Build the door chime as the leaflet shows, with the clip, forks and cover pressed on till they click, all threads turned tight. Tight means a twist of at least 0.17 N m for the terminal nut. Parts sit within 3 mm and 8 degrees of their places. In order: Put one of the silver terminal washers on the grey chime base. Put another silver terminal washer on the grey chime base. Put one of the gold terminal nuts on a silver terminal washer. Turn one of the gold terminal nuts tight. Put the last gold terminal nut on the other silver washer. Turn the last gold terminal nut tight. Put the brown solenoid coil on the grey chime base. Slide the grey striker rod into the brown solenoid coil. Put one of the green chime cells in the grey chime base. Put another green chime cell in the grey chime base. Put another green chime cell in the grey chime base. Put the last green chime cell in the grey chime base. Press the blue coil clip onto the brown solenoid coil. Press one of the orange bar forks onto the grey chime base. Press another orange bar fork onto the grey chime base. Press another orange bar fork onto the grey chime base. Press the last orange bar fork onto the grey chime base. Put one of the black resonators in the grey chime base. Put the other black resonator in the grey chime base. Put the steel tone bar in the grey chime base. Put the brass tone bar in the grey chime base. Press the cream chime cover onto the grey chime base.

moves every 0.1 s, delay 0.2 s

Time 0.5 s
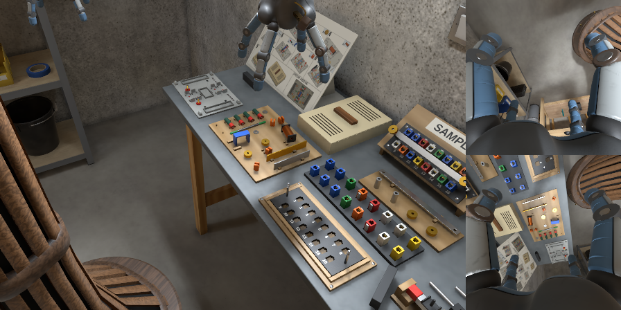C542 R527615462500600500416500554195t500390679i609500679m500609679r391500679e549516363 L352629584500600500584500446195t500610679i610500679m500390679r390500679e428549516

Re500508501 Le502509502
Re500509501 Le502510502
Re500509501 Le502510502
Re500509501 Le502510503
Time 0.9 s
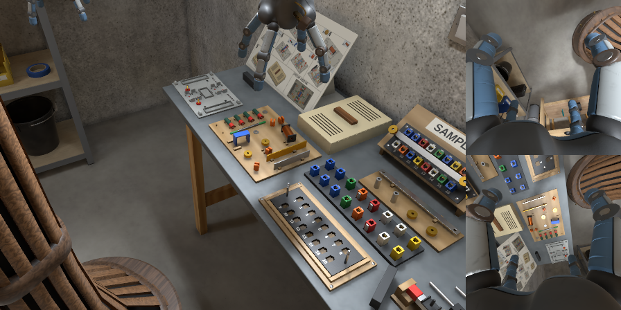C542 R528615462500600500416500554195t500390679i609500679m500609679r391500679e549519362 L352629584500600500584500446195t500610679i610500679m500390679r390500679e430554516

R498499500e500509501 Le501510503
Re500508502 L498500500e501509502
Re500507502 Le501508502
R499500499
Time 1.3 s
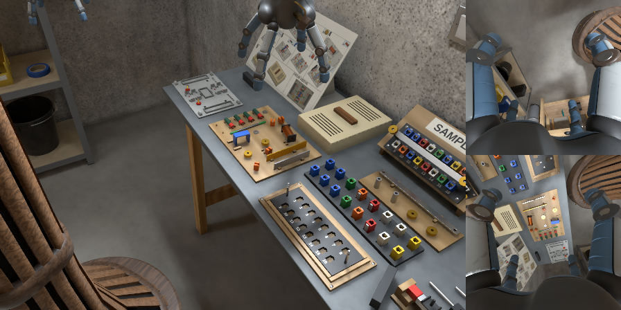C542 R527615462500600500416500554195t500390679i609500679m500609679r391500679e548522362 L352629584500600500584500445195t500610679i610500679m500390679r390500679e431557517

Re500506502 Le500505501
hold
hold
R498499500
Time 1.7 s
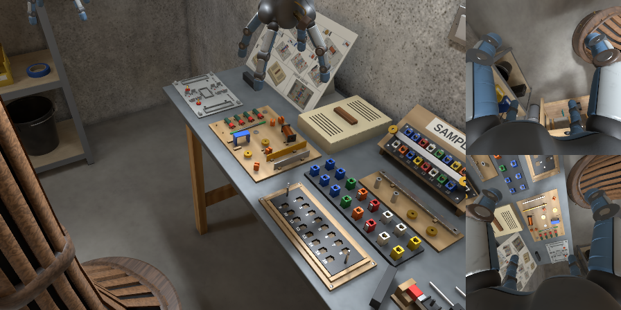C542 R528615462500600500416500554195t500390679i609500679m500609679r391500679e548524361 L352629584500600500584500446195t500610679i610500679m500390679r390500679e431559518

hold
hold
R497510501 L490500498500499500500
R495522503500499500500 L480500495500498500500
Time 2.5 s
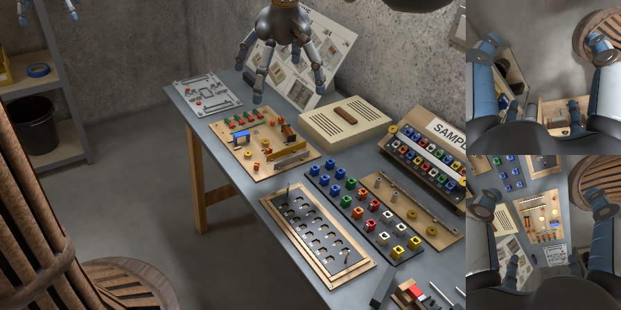C542 R526631465499600500411500545195t500390679i609500679m500609679r391500679e550535366 L339629582500600500587500451195t500610679i610500679m500390679r390500679e425561525

R493540506501487499500 L436497476500488500500e465503534
R494526503501492499500 L437498472500488501500e462504532
R497512501 L437498470500488501500
R498503500 L439499471500489500500
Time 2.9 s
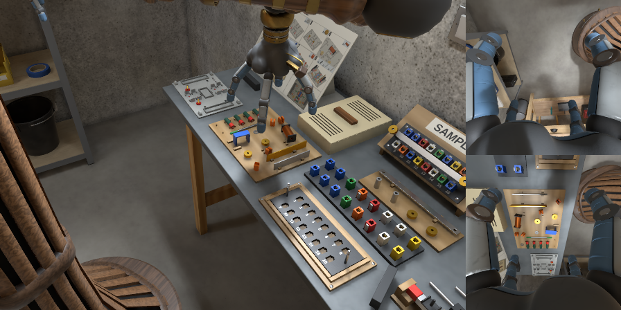C542 R523648468500600500404500526195t500390679i609500679m500609679r391500679e551543372 L315628574500600500593500464195t500610679i610500679m500390679r390500679e414561538

R499499500500500500500 L446500474500491500500
L455501478499493501500e464504519
L467500484499495501500
L479500490500497501500
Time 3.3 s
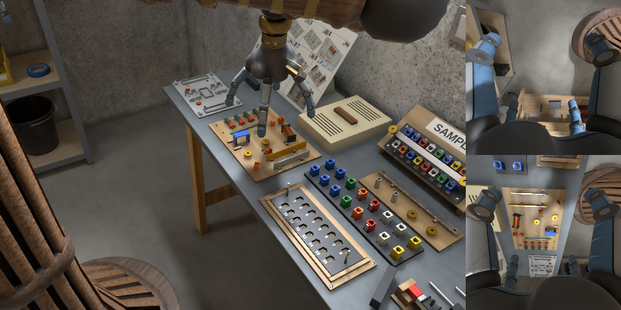C542 R523650468500600500403500525195t500390679i609500679m500609679r391500679e551545373 L290627562501600500598499478195t500610679i610500679m500390679r390500679e394563552

L490500494
L497499498
R499500499 L499499499
hold
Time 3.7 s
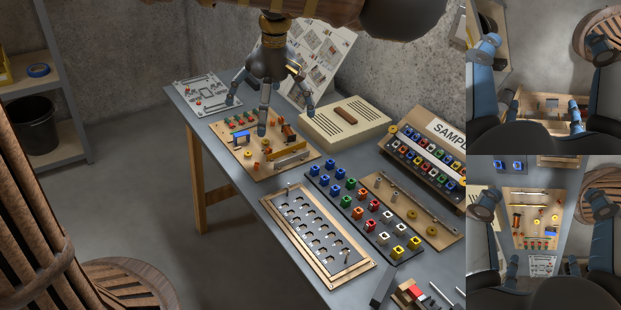C542 R523650468500600500403500525195t500390679i609500679m500609679r391500679e551545373 L282627559500600500598500482195t500610679i610500679m500390679r390500679e385564556

hold
hold
R498498499
L498500499
hold
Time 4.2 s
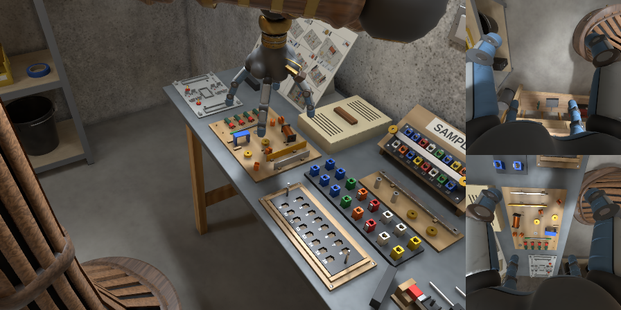C542 R523650468500600500403500525195t500390679i609500679m500609679r391500679e551545373 L282627559500600500598500482195t500610679i610500679m500390679r390500679e385564556

hold
hold
B503501499
B512505496
B522509492
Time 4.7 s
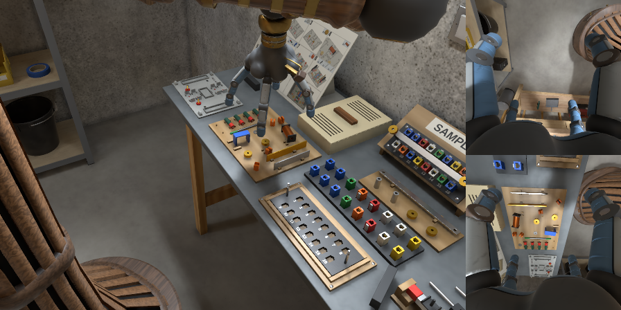C542 R523650468500600500403500525195t500390679i609500679m500609679r391500679e551545373 L282627559500600500598500482195t500610679i610500679m500390679r390500679e385564556

B528512490
B527512490
B519508493
B508503497
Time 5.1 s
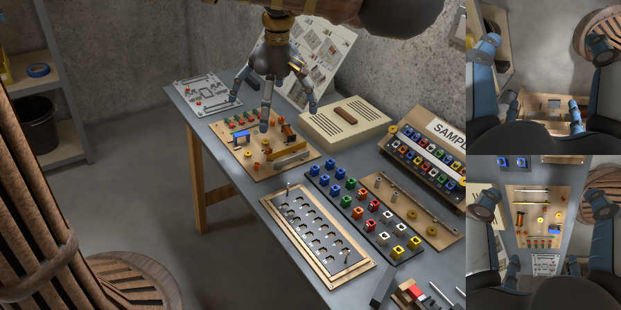C542 R526650475500600500404500527195t500390679i609500679m500609679r391500679e552545381 L288627571500600500598500480195t500610679i610500679m500390679r390500679e391564568

hold
R498497491
hold
hold
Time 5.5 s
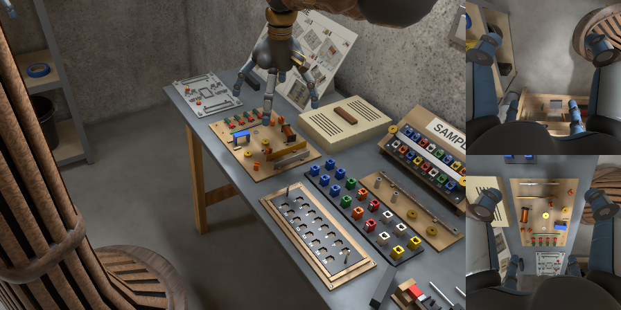C542 R527650478500600500404500528195t500390679i609500679m500609679r391500679e552545381 L289628577500600499598500479195t500610679i610500679m500390679r390500679e392564571

hold
hold
hold
hold
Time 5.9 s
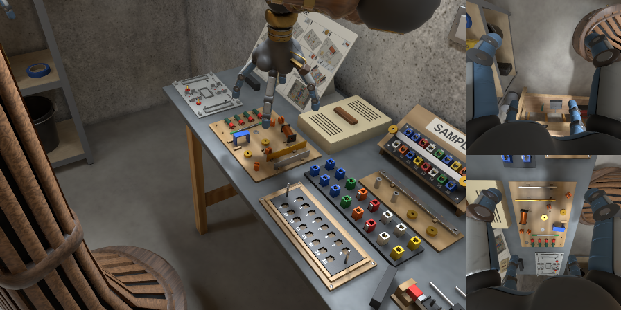C542 R527650477500600500404500528195t500390679i609500679m500609679r391500679e552545381 L290627575500600500598500479195t500610679i610500679m500390679r390500679e392564569

hold
Ri501500500r499500500
Ri507500497r493500497 L500500500
Ri517500492r483500492
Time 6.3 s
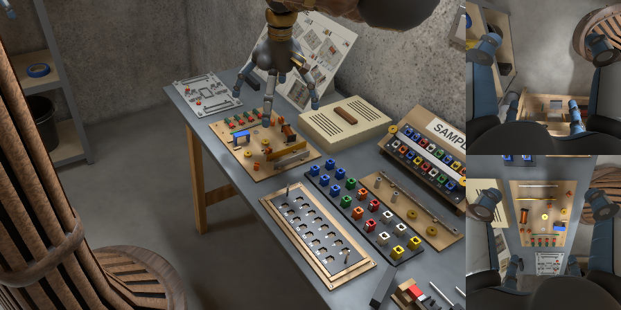C542 R527650477500600500404500528195t500390679i609500679m500609679r391500679e552545381 L289627576500600500598500479195t500610679i610500679m500390679r390500679e392564570

Ri526500486r474500486
R499499500i525500485r475500485
Ri519500486r481500486
Ri511500491r489500491
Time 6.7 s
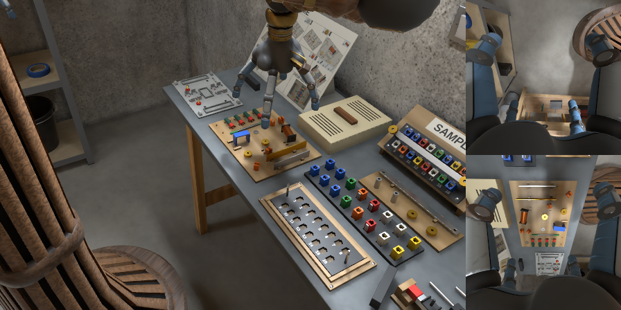C542 R527650477500600500404500528195t500390679i626500671m500609679r374500671e552545381 L290627576500600500598500479195t500610679i610500679m500390679r390500679e392564570

hold
hold
R497505504500499500500t500503500m500497500
R494510509500498500500t500509500m500491500
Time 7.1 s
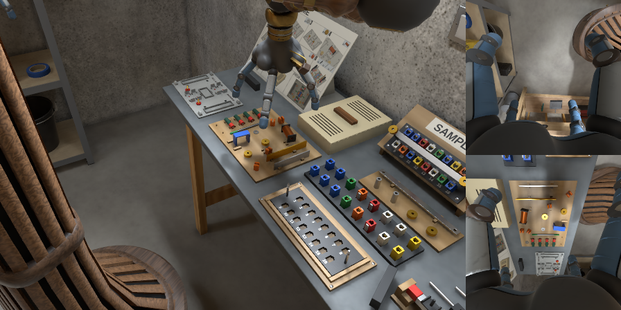C542 R527650477500600500404500528195t500390679i645500658m500609679r355500658e552545381 L290627576500600500598500479195t500610679i610500679m500390679r390500679e392564570

R492513511500497500500t500512500m500488500
R492513512500497500500t500510500m500489500
R492513512500497500500t500507500m500489500
R492513512500496500500t500505500m500489500
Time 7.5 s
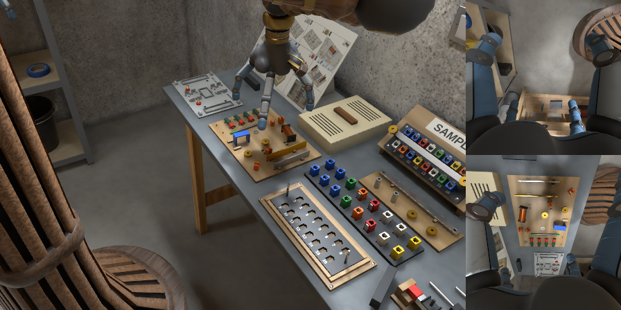C542 R525654481500600500403500525181t500400679i646500657m500600679r354500657e552548386 L290627576500600500598500479195t500610679i610500679m500390679r390500679e392564570

R492514512501496499500t500505500m500489500
R492514512501496499500t500506500m500489500
R492514511500497500500t500508500m500489500
R492514511500497500500t500508500m500489500
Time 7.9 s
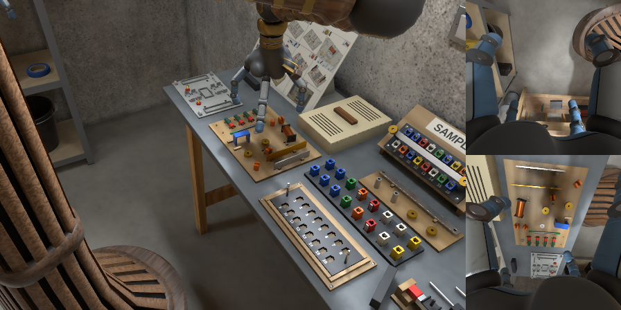C542 R522660486500600500402500520158t500408679i646500657m500586679r354500657e553553393 L290627576500600500598500479195t500610679i610500679m500390679r390500679e392564570

R493515511500496500500t500508500m500489500
R493515510500496500500t500508500m500489500
R494516509501496500500t500508500m500488500
R494517509501497500500t500508500m500488500e498509515
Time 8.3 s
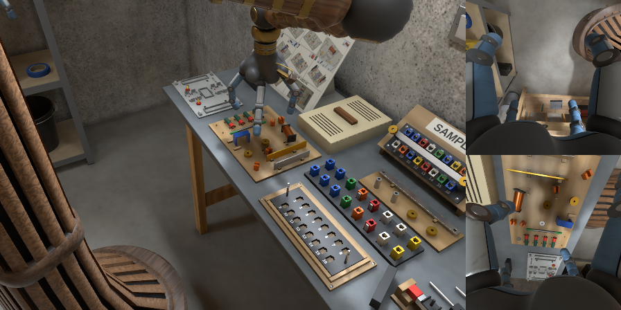C542 R519667492500600500401500514135t500418679i646500657m500573679r354500657e552558400 L290627576500600500598500479195t500610679i610500679m500390679r390500679e392564570

R495518507500497500500t500508500m500488500e497510516
R497518504500497499500t500511500m500487500e497510511
R498517502501498499500t500512500m500487500
R498515500501499500500t500512500m500487500
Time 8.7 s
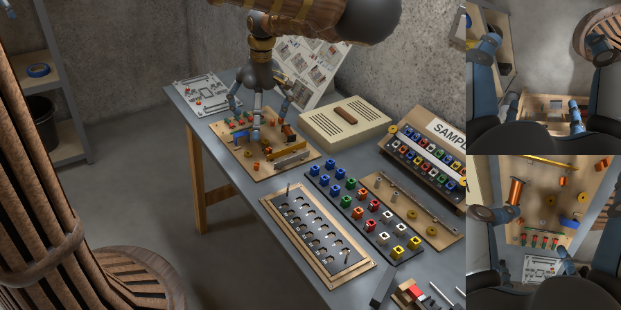C542 R517675496499600499400500509110t500429679i646500657m500558679r354500657e551562407 L290627576500600500598500479195t500610679i610500679m500390679r390500679e392564570

R499509499500499500500t500513500m500487500
Rt500513499m500487499
Rt500513499m500486499
Rt500513500m500487500
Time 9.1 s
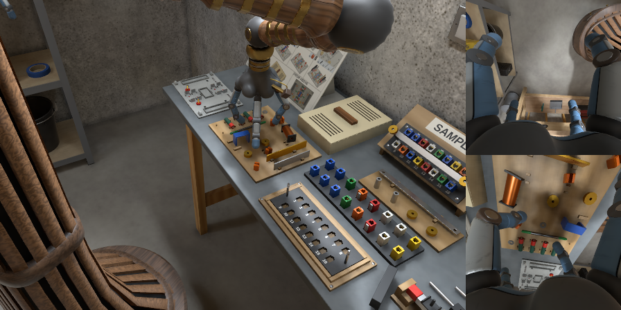C542 R517681497500600500400500506078t500445679i646500657m500543679r354500657e550566408 L290627576500600500598500479195t500610679i610500679m500390679r390500679e392564570

Rt500511500m500488500
Rt500512500m500487500
Rt500512500m500494499
Rt500512500m500494499
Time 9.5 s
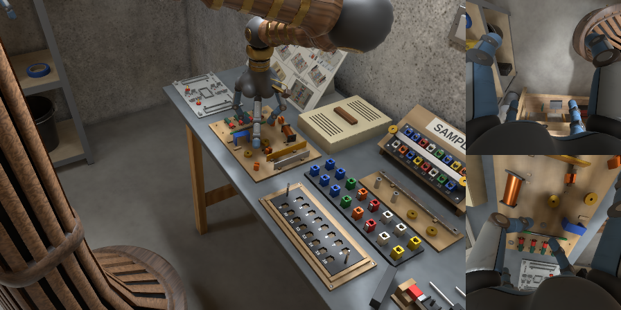C542 R517681497500600500400500506043t500463679i646500657m500525679r354500657e550566408 L290627576500600500598500479195t500610679i610500679m500390679r390500679e392564570

Rt500512500m500496500
Rt500504500m500498500
Rt500502499i496500504m500494498r504500504
Rt500503500i500500501m500499500r500500501
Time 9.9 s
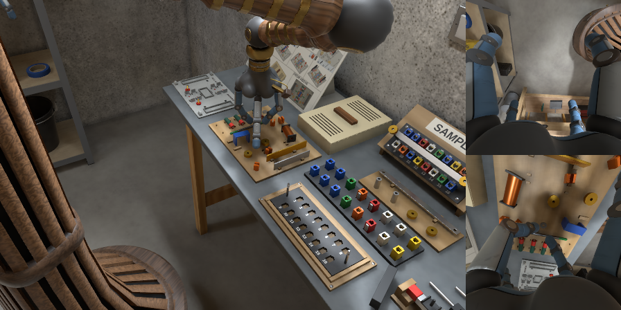C542 R517681497500600500400500506020t500478679i646500657m500518679r354500657e550566408 L290627576500600500598500479195t500610679i610500679m500390679r390500679e392564570

Rt500502499m500499499
Rt500503499i498500501m500498499r502500501
Rt500502500i501500499m500501500r499500499
R499503499t500501500i502500498m500499500r498500498
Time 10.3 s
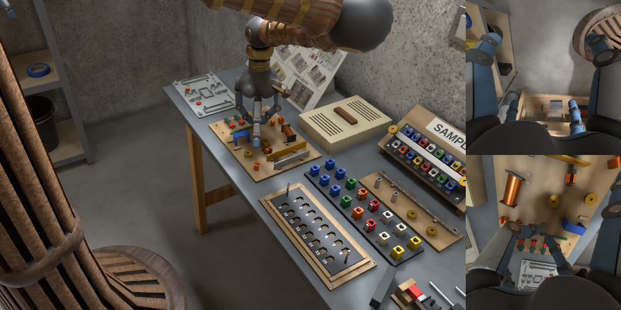C542 R517681497500600500400500506015t500481679i645500659m500516678r355500659e550566408 L290627576500600500598500479195t500610679i610500679m500390679r390500679e392564570

R499508499i502500499m500498499r498500499
R499513499t500501499i499500501r501500501
R500516500i498500502r502500502
R500515499i497500502m500499500r503500502
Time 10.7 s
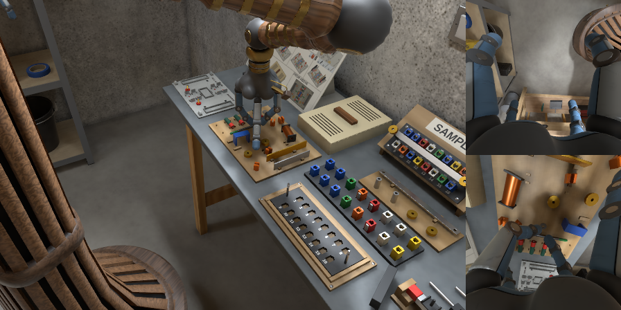C542 R517683497500600500400500506013t500482678i643500661m500514678r357500661e550567408 L290627576500600500598500479195t500610679i610500679m500390679r390500679e392564570

R499510499
R499505499i498500502r502500502
R500501499501499500500i495500503r505500503
Ri496500503r504500503
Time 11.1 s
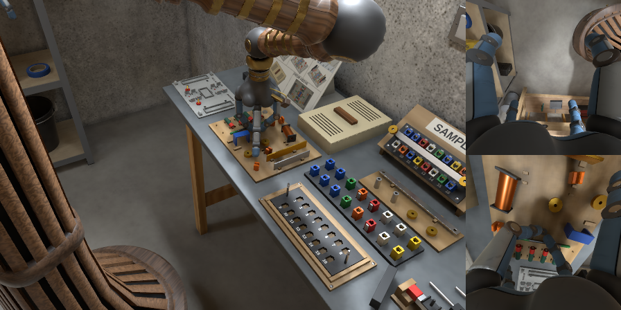C542 R517690497500600500400500506010t500483677i639500663m500513677r361500663e548571409 L290627576500600500598500479195t500610679i610500679m500390679r390500679e392564570

R499499499500500500500
Ri499500501r501500501
Rt500502502i511500491m500498502r489500491
Ri511500491r489500491
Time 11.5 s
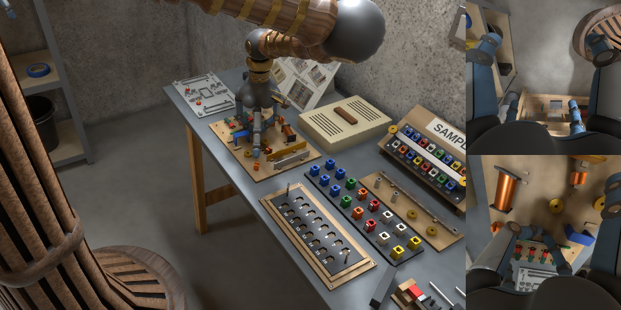C542 R517690497500600500400500506010t500483677i635500666m500513677r365500666e548571409 L290627576500600500598500479195t500610679i610500679m500390679r390500679e392564570

Rt500503501m500497501
Rt500505500m500495500
Rt500506500m500495500
Rt500506500
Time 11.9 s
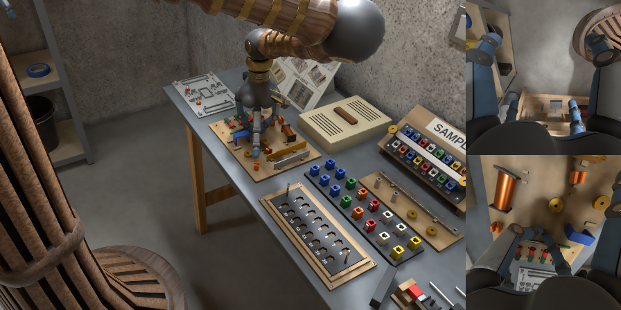C542 R517690497500600500400500506006t500485679i645500658m500511679r355500658e548571409 L290627576500600500598500479195t500610679i610500679m500390679r390500679e392564570

R500498499m500498499
R500496499t500504498i497500502m500494497r503500502
R500491499i494500505m500494497r506500505
R499486499i493500506r507500505
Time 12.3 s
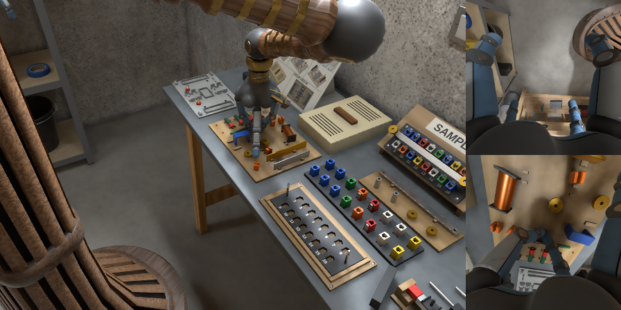C542 R517690497500600500400500506000t500491680i646500658m500508680r354500658e548571409 L290627576500600500598500479195t500610679i610500679m500390679r390500679e392564570

R499488499r505500504
R499494499i495500504r505500504
Ri496500503
Ri497500502r503500503
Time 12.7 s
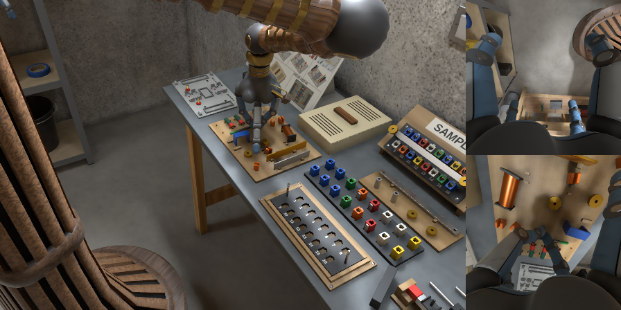C542 R517685497500600500400500506000t500491679i639500663m500507680r361500663e549569408 L290627576500600500598500479195t500610679i610500679m500390679r390500679e392564570

Ri498500501r502500502
hold
Rr501500500
R500499500
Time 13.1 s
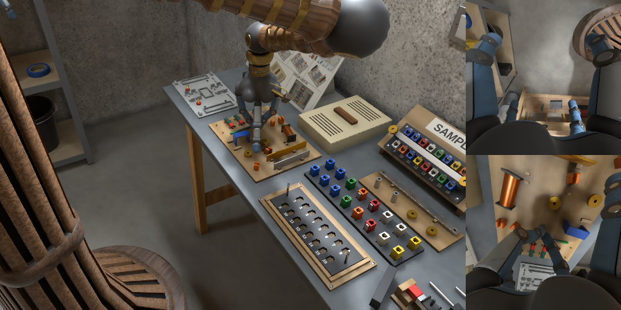C542 R517685497500600500400500506000t500491679i635500666m500507680r365500666e549569408 L290627576500600500598500479195t500610679i610500679m500390679r390500679e392564570

hold
Rt500503498i500500501
hold
Rr500500501
R500498499i503500497m500495497r501500501
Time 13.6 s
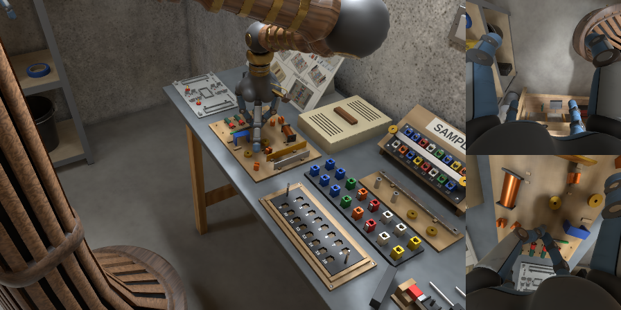C542 R517685497500600500400500506000t500491679i636500666m500507679r366500666e549569408 L290627576500600500598500479195t500610679i610500679m500390679r390500679e392564570

R500490499i503500497r503500502
R499485499t500503498i504500497r501500500
Rt500500498i508500493m500500498r496500497
Rt500495499i509500493m500507499r490500493
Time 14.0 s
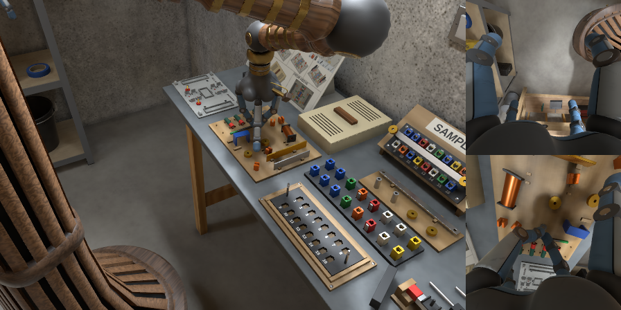C542 R517683497500600500400500506000t500491679i634500667m500507679r367500668e550568408 L290627576500600500598500479195t500610679i610500679m500390679r390500679e392564570

R499501499t500492500i509500492m500510500r488500491
Ri509500492m500509501
Rt500497501i505500496
Ri505500496
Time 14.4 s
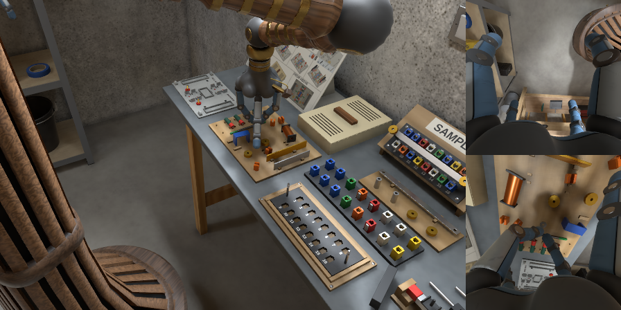C542 R517681497500600500400500506009t500484678i641500662m500513678r356500660e550567408 L290627576500600500598500479195t500610679i610500679m500390679r390500679e392564570

R500500499
R500505499t500501500m500499500
R500511498m500499500
R500516499
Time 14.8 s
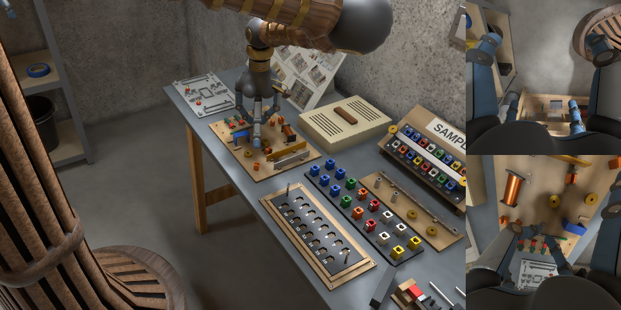C542 R517681497500600500400500506014t500483679i645500659m500517679r354500658e550567408 L290627576500600500598500479195t500610679i610500679m500390679r390500679e392564570

R501517499
R500513499e498505506
R499508499e499502506
Re499502504
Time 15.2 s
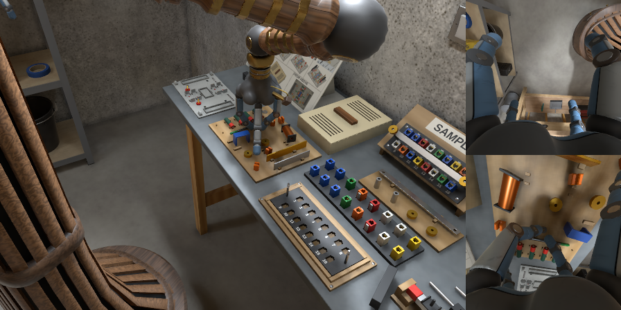C542 R517688497500600500400500506013t500484679i644500659m500516679r354500658e549571408 L290627576500600500598500479195t500610679i610500679m500390679r390500679e392564570

Rt500501500
Rt500505500m500495500
hold
Rt500505500m500495500
